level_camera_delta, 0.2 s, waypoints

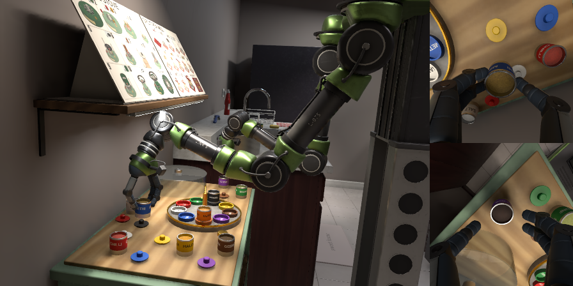R 62 376 1453, 0 100 0, 67 -1 -74, 64, tips 0 -41 145, 12 40 146, -12 40 147. L -195 361 938, -1 100 0, -66 -1 -75, 38, tips 0 28 145, 12 -28 147, -12 -27 147. Base. Camera 477, 1 18 98, 100 -5 0

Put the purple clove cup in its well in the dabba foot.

R500501501500500500501t500500500i500500500m500500500 L559505547500500499485t500490497i500508498m500508498 B500500500
